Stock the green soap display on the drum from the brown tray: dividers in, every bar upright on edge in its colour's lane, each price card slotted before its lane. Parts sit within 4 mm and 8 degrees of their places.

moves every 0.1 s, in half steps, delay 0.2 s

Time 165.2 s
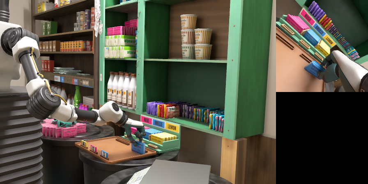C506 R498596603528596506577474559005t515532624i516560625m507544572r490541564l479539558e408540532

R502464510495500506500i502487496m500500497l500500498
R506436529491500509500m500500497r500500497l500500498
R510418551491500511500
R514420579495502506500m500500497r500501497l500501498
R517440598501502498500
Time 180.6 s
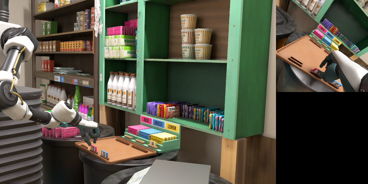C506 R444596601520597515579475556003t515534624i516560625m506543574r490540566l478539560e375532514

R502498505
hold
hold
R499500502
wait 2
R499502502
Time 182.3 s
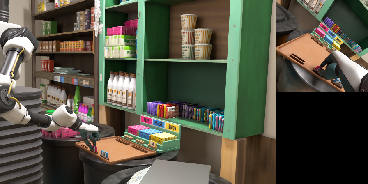C506 R445600601520597514578476557000t515538625i516555626m506543574r490540566l478539560e372536518

R501484503m500500497r500500497l501500497
R498470504t501508498m500500497r500500497
R500460504
R508460517m500500497r500501498l500501498
R519470531498502499500
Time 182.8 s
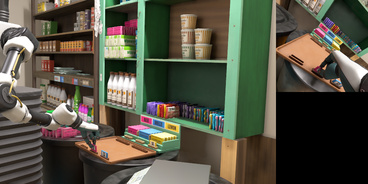C506 R445597601519597514578476557000t515539625i516555626m506543569r490540561l479539555e376533515

R534482555495504497500
R546492576494504499500m500501499r500501499l500501499
R555496596493502501500
R561498603491502500500
R563496606491502500500
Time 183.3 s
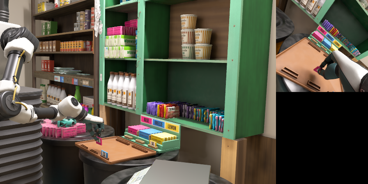C506 R452592613520597511579477556000t515539625i516555626m506544566r490541559l479540553e374551534

R563496606491504500500
R564494604492504498500
R562494604492504498500
R562494604492504498500
R561496601494504499500
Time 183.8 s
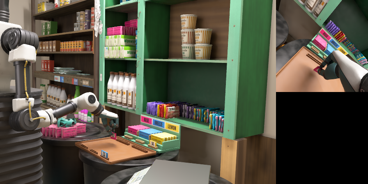C506 R468592639520598503581482556000t515539625i516555626m506544566r490541559l479541553e382564575

R554500589494504499500
R544502573
R528504548496502498500
R516504527
R506502511
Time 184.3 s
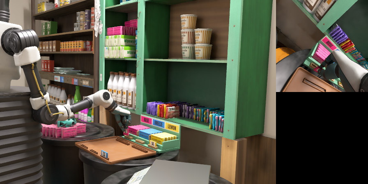C506 R482593661519598497583485554000t515539625i516555626m506544566r490541559l479541553e393560600

hold
hold
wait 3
R497494497
hold
hold
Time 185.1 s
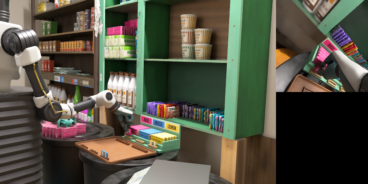C506 R484594663520598497583485554000t515539625i516555626m506544566r490541559l479541553e393560601

hold
R496498498503494497500
R495498496505490494500
R495498496505490494500
hold
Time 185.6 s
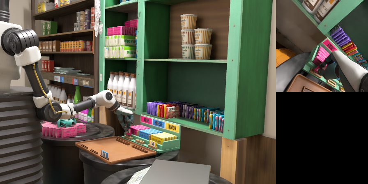C506 R484594663521598498581483556000t515539625i516555626m506544566r490541559l479541553e393561599

hold
hold
hold
R497498501
R497500501
hold
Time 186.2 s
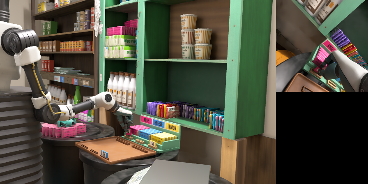C506 R484594663523597501579481558000t515539625i516555626m506544566r490541559l479541553e392561598

R497500501
R497502501
R498504499503500499500
R499502497504500500500
R499502497505500503500
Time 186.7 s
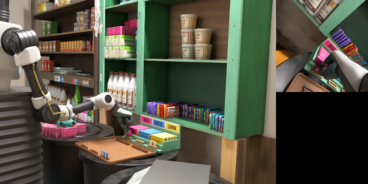C506 R483595663523597501579480558000t515539625i516555626m506544566r490541559l479541553e392561598

R499502497509500504500
R500504496513500506500
R501504494515500507500
R500504496513500506500
R499506497507500503500
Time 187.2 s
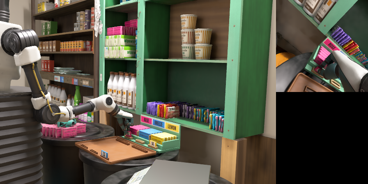C506 R484597662519598510580479556000t515539625i516555626m506544566r490541559l479541553e393562594

R499504497504500502500
hold
hold
hold
Rt501504499i501495499
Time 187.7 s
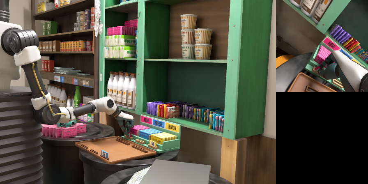C506 R484598662518598514580478556000t515539625i516555626m506544566r490541559l479541553e394562592

R496496498t500499500i500499500
Rt500498500i500502500
R496492498t500496500i499505500
R496484498t500494499i498511500m500500502r500500502l500500502
R495476497t500496500i498512500m500499505r500499504l500499504
R493470490t500498500i499507499m500499505r500499505
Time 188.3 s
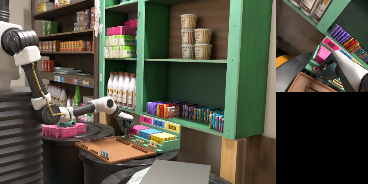C506 R484597662518598514580478556002t515535625i515559627m506544566r490541559l479541553e394562592

R490470480498500499500i500498499m500500505r500499504l501498503
R484478458495500497500m500500502l501499502
R477486435494502495500m500500502r500500502l500500502
R471494410491502491500i500498499m500500502
R464494396489502491500
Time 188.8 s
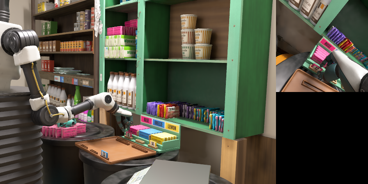C506 R481592653519598511580478556005t515533625i515561626m506544573r490540565l479539558e391563584

R463496388487502490500
R462494390489504491500
R462496390488504492500
R463496388488502492500
R464496387487502490500
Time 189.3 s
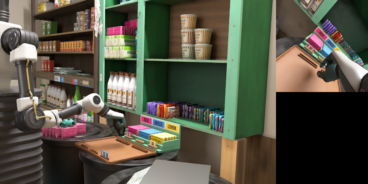C506 R472591626528596501580477556004t515533625i516560625m506544574r490540566l478539559e384560555

R465496389487504490500
R464496391487504490500
R463496393489502491500
R467498399488502492500
R469504409490502493500
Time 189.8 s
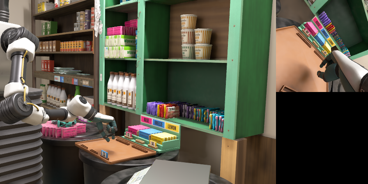C506 R464591597536593490579476557004t515533625i516560625m506544574r490540566l478539559e386538520

R477512435492502494500
R484520458
R492522479
R497520492498502499500
hold
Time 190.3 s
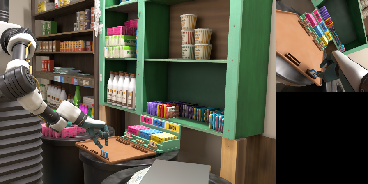C506 R459594581539591485578476558004t515533625i516560625m506544574r490540566l478539559e393519509

R499502502
hold
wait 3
R500498504
hold
R500500504
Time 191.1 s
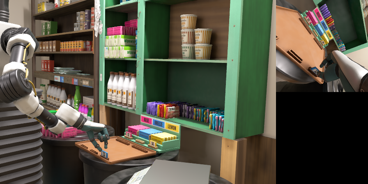C506 R459596581540590484578476557004t515533625i516560625m506544574r490540566l478539559e389523510

hold
hold
hold
R498500504
R500506504
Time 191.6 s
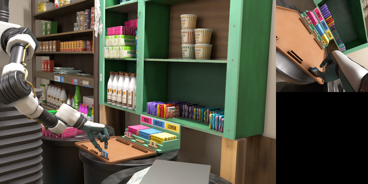C506 R459596581540590484578475557004t515533625i516560625m506544574r490540566l478539559e389523510

R501512503499500502500
R499516502t500506499i500496500
R498516504499502502500
R498512504t500506499i500496500
Rt500504500i501496500
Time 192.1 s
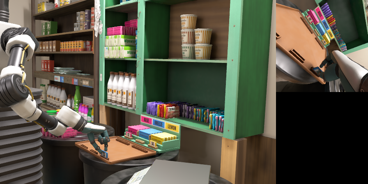C506 R459600581539591484579477557000t515537624i516557625m506544574r490540566l478539559e385528512

Rt500499500i501495500
Rt501501499i501496498m500500499
Rt501505498i501495497m500500497r500500497l501500498
R499494502t501507498i500497498
R501486503i500496499m500500497r500500497l501500497
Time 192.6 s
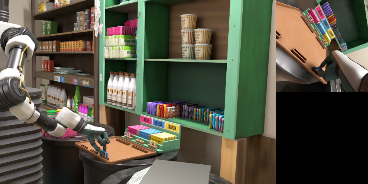C506 R459600581538591484579477556000t515538624i517554625m506544573r490540565l479539559e383529513

R501468503i501495499m500500497r500500497
R502456505m500500497l500500498
R509460515497500501500i501494498m500500497r500500497l500500498
R519472531
R535484553496502500500m500500497r499501498l500501498
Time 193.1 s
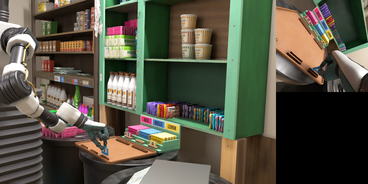C506 R460594582538591483579477557000t515539624i517555625m506544568r491540561l479539555e391523510

R547490575495504497500
R557496592492504498500
R563498602492502498500
R566498605492502498500
R568496606492502498500
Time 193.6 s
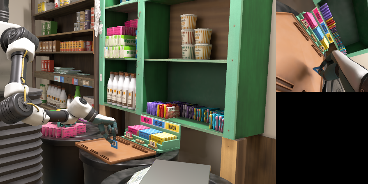C506 R472592600538590478581480555000t515539624i516555625m506544566r490541559l478540553e384551535

R566494605492502498500
R565494603494502499500
R563494602494504499500
R562496599494504499500
R555498587494502499500
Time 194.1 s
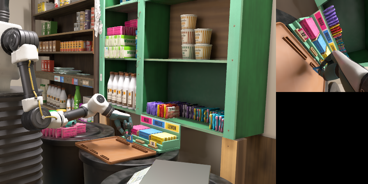C506 R489592626537588471582483555000t515539624i516555625m506544566r490541559l478540553e392563575

R543504568495500497500
R528504544
R513504524
R505500509500502500500
hold
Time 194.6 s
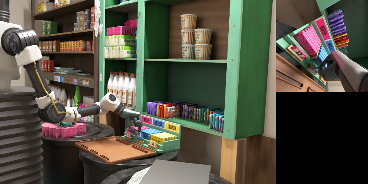C506 R499593642537587467583485554000t515539624i516555625m506544566r490541559l478540553e400560594

R499496502501500498500
hold
hold
hold
hold
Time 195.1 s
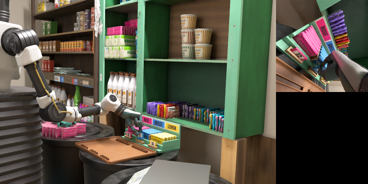C506 R499594643538587467583485554000t515539624i516555625m506544566r490541559l478540553e400559595

R496496498
R497494497
R497494497
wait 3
R496500500503494499500
R494502499503488497500
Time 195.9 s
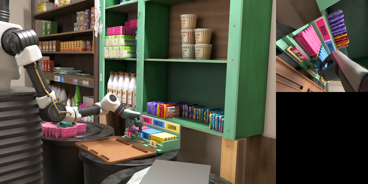C506 R499593642538587467583485554000t515539624i516555625m506544566r490541559l478540553e400560594

hold
R496496498501496498500t502506498r500501499
R497494501500498500500
hold
hold
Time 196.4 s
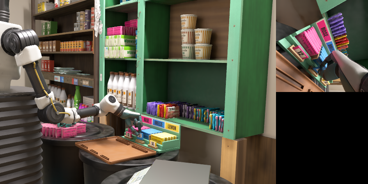C506 R499594642541587471579483559000t516539624i516555625m506544566r490541558l478540553e399560592

hold
R498498499
R498498499498496499500
R497500501
hold
R497502501
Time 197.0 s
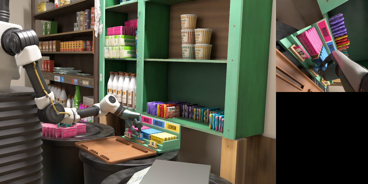C506 R499594642541586471578483560000t516539624i516555625m506544566r490542558l478540553e399560591

R498502499
R498502499501498498500
R496500498503498497500
R496502498507500499500
R497502497512500503500
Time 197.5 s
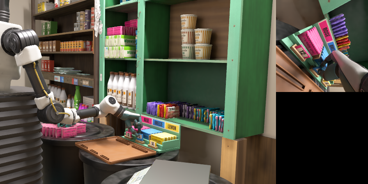C506 R499596642542586472577482561000t516539624i516555625m506544566r490542558l478540553e398561591

R500502496513500506500
R501502494515498507500
R500504496514500504500
R499504497510500502500
R498504499
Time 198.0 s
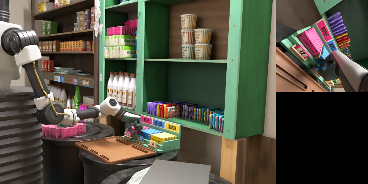C506 R499597642539590481578479559000t516539624i516555625m506544566r490542558l478540553e399561587

hold
hold
hold
R498496499t500503499i500497499
R496496498t499500500i500499500
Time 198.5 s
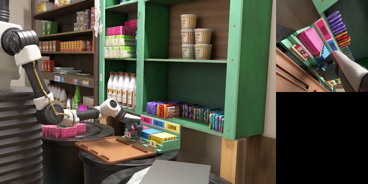C506 R499598642538591483578478559000t516539624i516555625m506544566r490542558l478540553e399561586

R496494498t500498500i500502500
R496492498t500497500i500503500
R496484498
R495476497
R491464496i500502500m500500501r500500501l500500501
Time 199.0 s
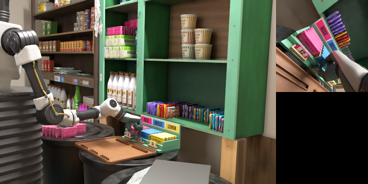C506 R498597641538591483578478559000t515536624i516557625m506544565r490542558l478540553e399561585

R486456491t500494500i499507500m500501503r500500502l500499503
R473452481t500482500i499518500m500500504l500499504
R461450471i499517500m500500504r500500502l501499504
R449440463t500488500r500500502l501500503
R441432460m500499504
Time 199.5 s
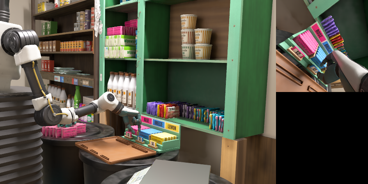C506 R494588638538591483578478559022t515522624i515573625m506544570r490541560l478539557e397562580

R443436461499500502500m500499504r500500502l500500502
R450444466r500500502
R463460474r500500502
R476474485r500500502
R488486492
